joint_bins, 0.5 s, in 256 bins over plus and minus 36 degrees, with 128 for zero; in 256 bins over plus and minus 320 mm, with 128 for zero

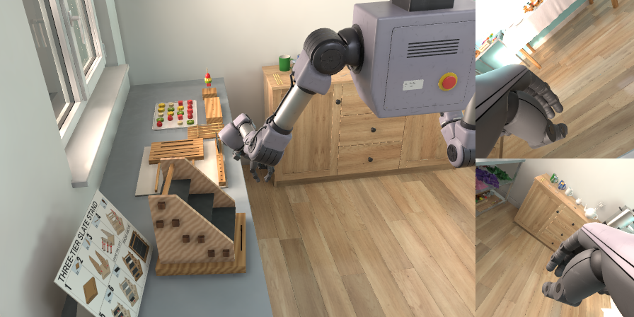R joints -6 0 139 -1 -92 0, 401 -275 377, 7 -2 -100, 100 0 7, 16, tips 15 31 125, 22 63 126, 5 63 126, -11 41 66, -27 37 59. L joints 6 27 78 65 -90 -98, 379 359 132, 0 -3 -100, 1 100 -3, 16, tips 15 -31 124, 22 -63 126, 5 -62 125, -11 -40 66, -27 -38 59. Torso joints 678. Base. Camera -1096 543 1083, 86 -6 -50, -10 -99 -6

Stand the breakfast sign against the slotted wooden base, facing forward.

129 128 128 128 128 128 45 128 128 128 128 128 128 128 128 128 128 128 128 128 128 128 129 128 127 128 128 128 44 128 128 128 128 128 128 128 128 128 128 128 128 128 128 128 128 143 132 128
